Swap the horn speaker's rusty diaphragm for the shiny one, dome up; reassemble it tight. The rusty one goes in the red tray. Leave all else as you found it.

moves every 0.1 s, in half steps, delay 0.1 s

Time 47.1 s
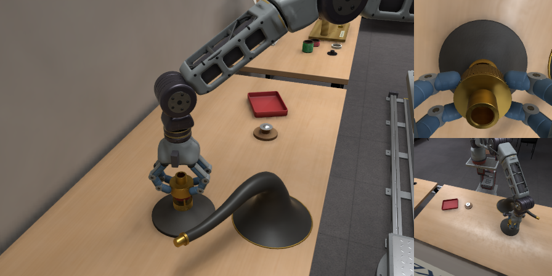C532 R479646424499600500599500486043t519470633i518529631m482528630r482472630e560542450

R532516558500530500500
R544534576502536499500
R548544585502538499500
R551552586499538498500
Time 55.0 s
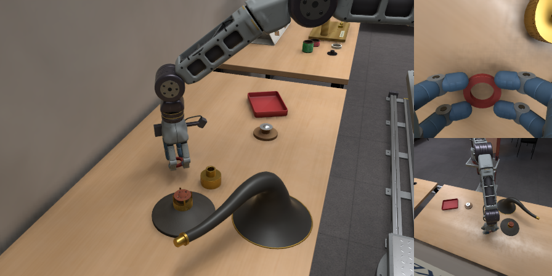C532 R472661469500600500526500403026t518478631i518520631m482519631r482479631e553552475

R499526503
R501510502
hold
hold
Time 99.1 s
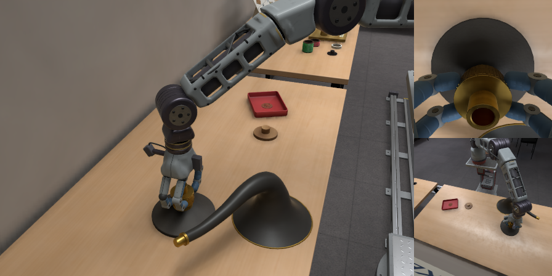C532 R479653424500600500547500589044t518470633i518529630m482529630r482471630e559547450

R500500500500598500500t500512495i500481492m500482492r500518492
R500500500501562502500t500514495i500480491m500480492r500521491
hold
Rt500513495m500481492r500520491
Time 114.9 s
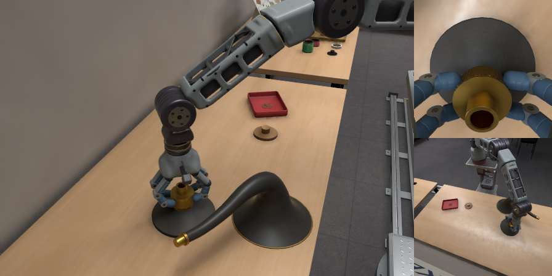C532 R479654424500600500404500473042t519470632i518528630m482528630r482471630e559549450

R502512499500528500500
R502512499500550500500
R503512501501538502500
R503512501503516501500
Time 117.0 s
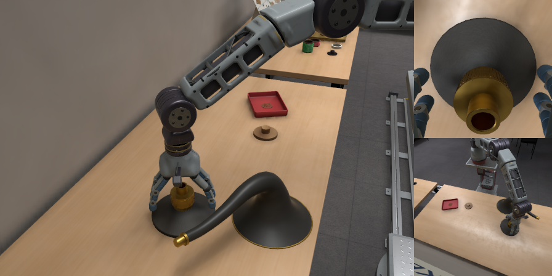C532 R479654423500600500400500497121t518432647i518569647m482570647r482431647e559548450

R498434501498498501500t500508500i500490500m500489500r500510500
R501448502491488505500t500506500i500489500m500490500r500511500
R502472504484480508500t500504500i500489500m500489500r500510500
R506484504481474512500t500505500i500490500m500489500r500510500
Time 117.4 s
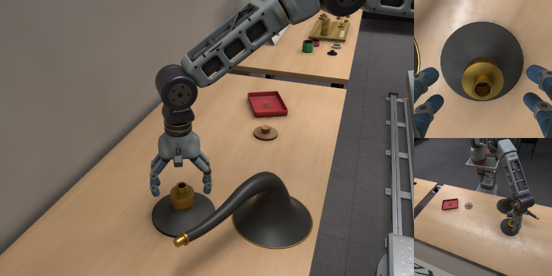C532 R479642424497600496400497492098t518442647i518556647m482557647r482443647e560538451

R513488503480472513500t500506500i500496500m500496500r500504500
R516490501480470513500t500507500i500496500m500497500r500504500
R517494502480470513500t500499500i500494500m500494500r500505500
R519494502478472514500t500512500i500475498m500475498r500525498
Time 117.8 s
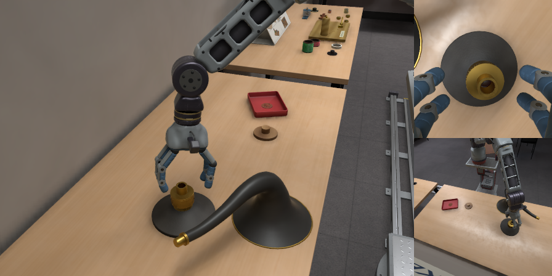C532 R482640424491597480405485472084t518449647i518549647m482550647r482450647e563527456

R520492503477472512500t500499500i500500499m500499500r500501500
R518492504479470511500t500502500i500505500
R517494502480470513500t500501499i500509500m500509500r500491500
R519494502480472513500t500501499i500506500m500506499r500494499
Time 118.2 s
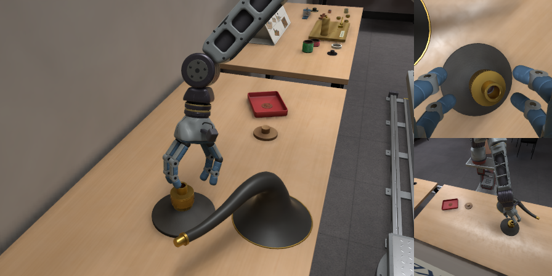C532 R485638424488592462415471457077t518451647i518544647m482544647r482455647e564521462

R519494502478470514500
R517494502477470512500t500498500r500498500
R517494502479470511500m500501500
R516494501480470513500
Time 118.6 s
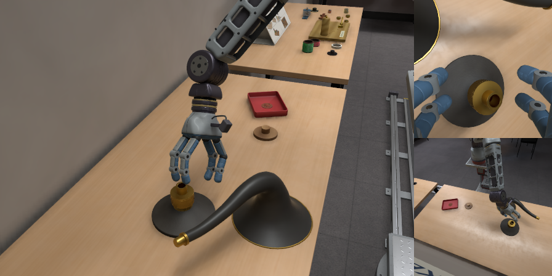C532 R489637424489583446429455446079t518452647i518548647m482548646r482452646e564519467

R517494502478472514500
R517494502478472514500
R517494502480470513500
R516494501480470513500
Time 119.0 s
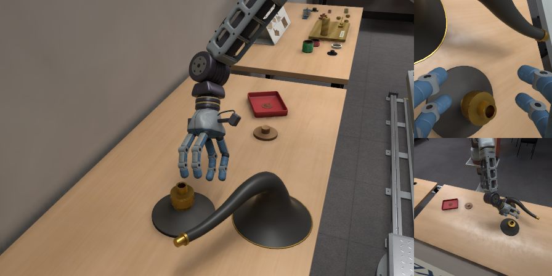C532 R493635424494573432446440441080t518452647i518548647m482548646r482452647e562521473

R517494502477472512500
R517494502477472512500
R517496502480470513500
R516494501480470513500
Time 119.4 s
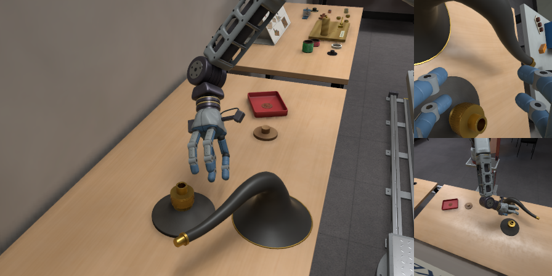C532 R497633424504561421466426442080t518452647i518548647m482548646r482452647e560526477

R516496501479472511500
R516494501479472511500
R516494501478472514500
R516494501478472514500
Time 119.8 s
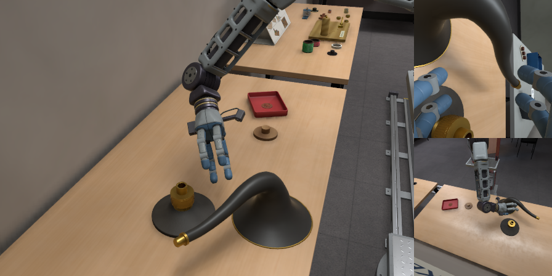C532 R501631424516549415485416449080t518452647i518548647m482548646r482452647e557533479

R516496501480472513500
R516496501479470511500
R514494502479470511500
R514494502480472513500
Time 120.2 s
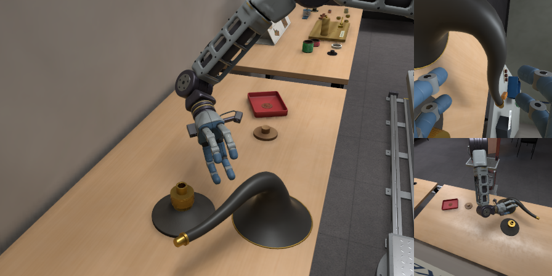C532 R505630424531538413504408461080t518452647i518548647m482548646r482452647e555541480

R515492499478472514500
R517494498480472513500
R516496496480472510500
R518500486484480508500
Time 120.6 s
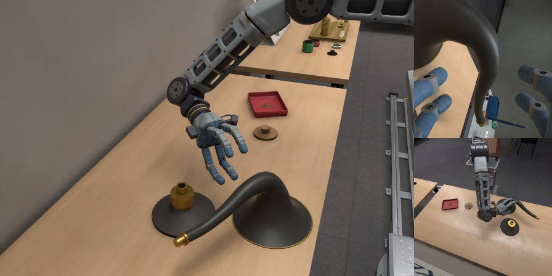C532 R509628424546529416520404478080t518452647i518548647m482548646r482452647e553550480

R519506479489488505500
R514502484495494503500
hold
hold
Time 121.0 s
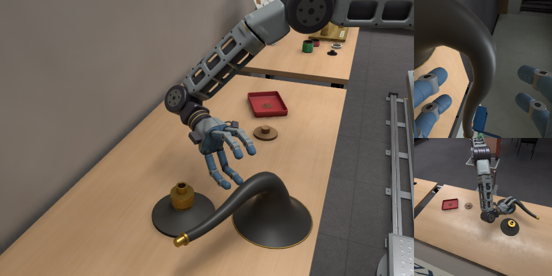C532 R512629421552525418524404487080t518452647i518548647m482548646r482452647e553554477

hold
R510504484t500504500i500497500m500496500r500503500
R520508469t500507500i500493500m500493500r500507500
R525510460t500510500i500490500m500490500r500510500
R525510460500498500500t500506500i500494500m500494500r500506500
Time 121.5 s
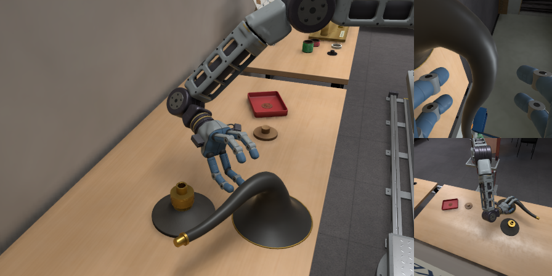C532 R514629418552525418524404487075t518455647i518546647m482545646r482454647e553553475

R525510460t500509499i500486498m500485498r500514498
R522510468t500501500i500499500m500499500r500501500
R512506480501500502500t500502500i500498500m500498500r500502500
R504502494t500501501i500501501m500502501r500499501
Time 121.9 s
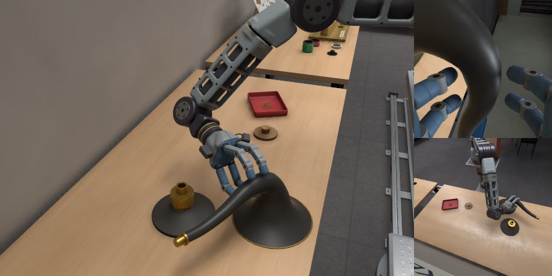C532 R519632410552525418524404487054t518464646i518534646m482533646r482466646e554551469

Rt500502500
Rt500501500
Rt500502500i500499500m500499500r500502500
Rt500505500i500495500m500495500r500505500
Rr500505500
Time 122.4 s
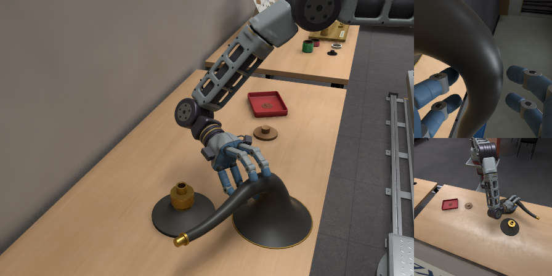C532 R520632409552525419525404486053t518466647i518535647m482535646r482465647e554551469

Rt500505500i500495500m500495500r500505500
Rt500505500i500495500m500495500r500505500
Rt500505500i500495500m500495500r500505500
Rt500501500i500495500m500495500r500505500
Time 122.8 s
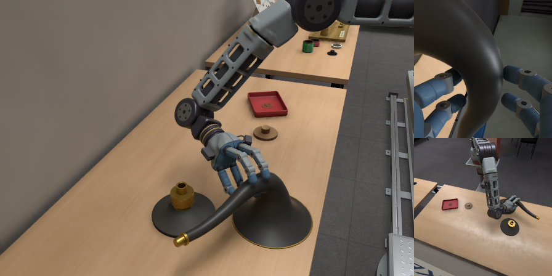C532 R520632409552525419525404486042t518471647i518529647m482529647r482471647e554551469

Ri500499500m500495500r500505500
Rm500495500r500505500
Rm500495500r500501500
Rm500499500
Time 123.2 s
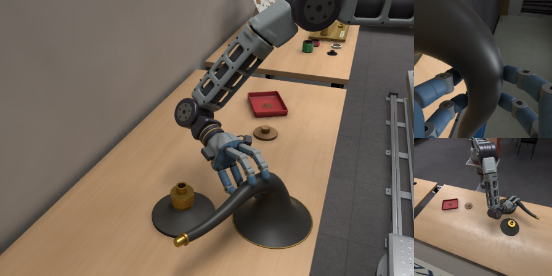C532 R520632409552525419525404486041t518471647i518528647m482524647r482474647e554551469

Rt500515496i500479494m500482494r500520493
Rt500528489i500462483m500464482r500539481
Rt500537482i500451471m500453470r500550469
Rm500454471r500548470
R500496500i500452472
R500486500m500455472r500547471
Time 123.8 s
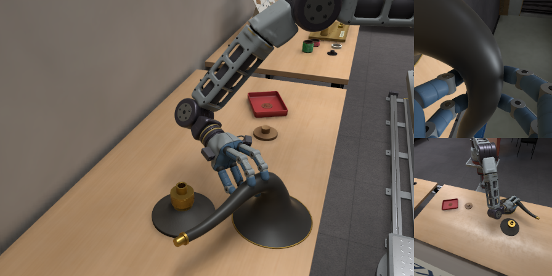C532 R520632409552525419525404486036t518474646i518526646m482522646r482477646e554551469

R498472501499502498500
R496464502500504491500
R494460505502508481500
R486454507504514473500
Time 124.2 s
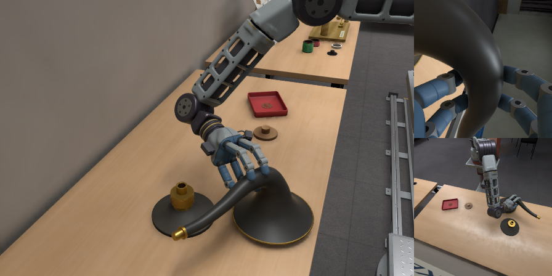C532 R519627409552524418522404486036t518474646i518526646m482522646r482477646e555548469

R479448511504516469500
R476448510503516467500
R474448511502518465500
R475448513502518465500
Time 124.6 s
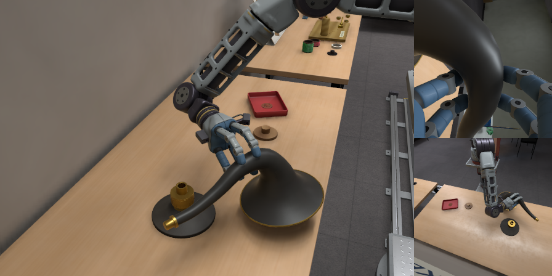C532 R515617411547515413499402482036t518474646i518526646m482522646r482477646e555544472

R475448513503516467500
R476446510503516467500
R476446510505518466500
R477448512504518464500
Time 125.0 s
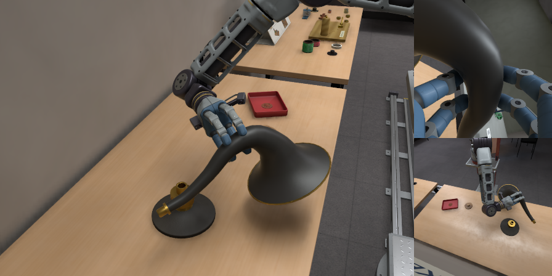C532 R509605413538507408473405482036t518474646i518526646m482522646r482477646e556538476

R475446513503518467500
R476448510503516467500
R476446510502516465500
R476448510502518465500
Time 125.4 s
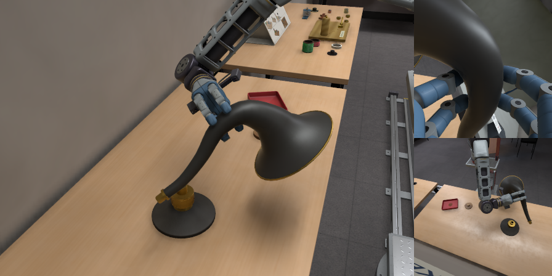C532 R504594415526501404448416485036t518474646i518526646m482522646r482477646e558531479

R475448513503518467500
R473454514505516466500
R471462513504516464500
R468470512502518465500
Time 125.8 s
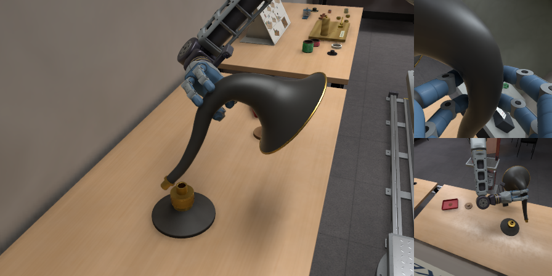C532 R498583418514499401427432491036t518474646i518526646m482522646r482477646e561523481

R465476516503518467500
R462486517503518467500
R460494518502518465500
R458502519502516465500
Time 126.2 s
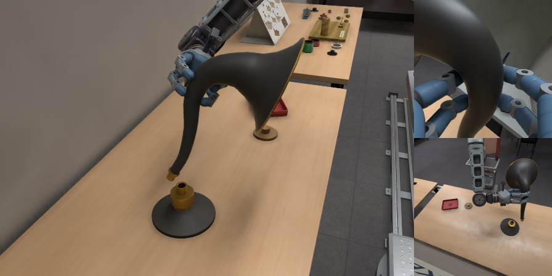C532 R490579421500499400412453500036t518474646i518526646m482522646r482477646e562519483

R455508518503516467500
R454516519505518466500
R452520520505518466500
R450520521503518467500
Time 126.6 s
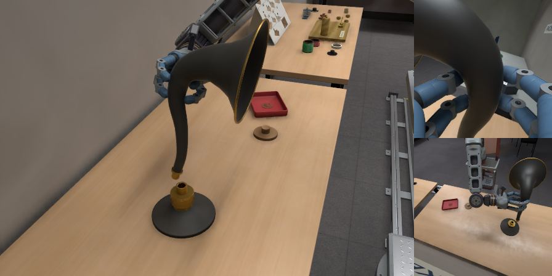C532 R480581425488503401403476510036t518474646i518526646m482522646r482477646e562521485

R452520520503518467500i499452473m499454472r499546472
R465526516502514474500
R480532508501508484500
R491522505
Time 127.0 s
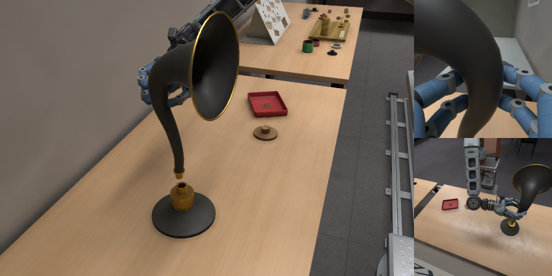C532 R470586429478510403402498522036t518474646i518526646m482522646r482477646e560525487

hold
R500498500
hold
Ri499452472m499454471r499546472
R500498500499500498500
